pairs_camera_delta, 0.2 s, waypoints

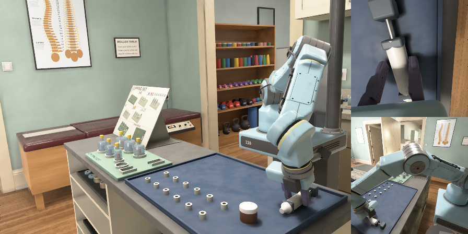R 315 203 695, 32 86 39, 63 11 -77, 35. Base. Camera 373, -6 -98 -18

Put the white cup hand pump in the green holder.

position x=+0 y=+0 z=+1 rotation rx=+0.0 ry=-0.4 rz=-0.1 grip=-12 | base forward=+0 left=+0 turn_left=+0.0
